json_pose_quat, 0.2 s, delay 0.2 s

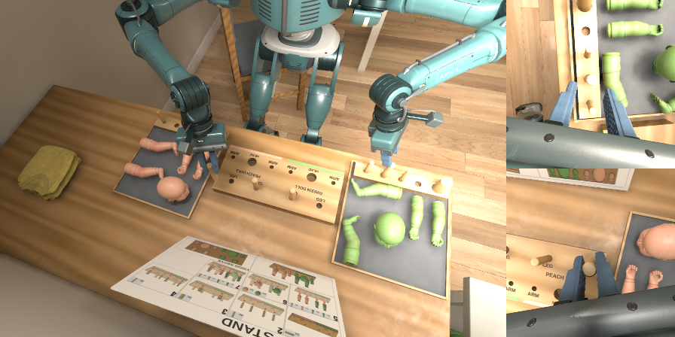R 601 -70 158, 34 14 -93, 39 -92 1, 15. L 420 363 125, 10 36 -93, 97 -26 1, 36. Base. Camera 832 176 755, -39 -21 -90, -32 95 -8
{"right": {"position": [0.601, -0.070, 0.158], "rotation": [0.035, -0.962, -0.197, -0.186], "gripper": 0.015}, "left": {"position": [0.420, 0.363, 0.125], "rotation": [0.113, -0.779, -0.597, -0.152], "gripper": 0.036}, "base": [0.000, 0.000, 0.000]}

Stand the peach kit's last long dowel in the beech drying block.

{"right": {"position": [0.573, -0.044, 0.114], "rotation": [0.045, -0.950, -0.250, -0.183], "gripper": 0.000}, "left": {"rotation": [0.113, -0.780, -0.597, -0.152]}}
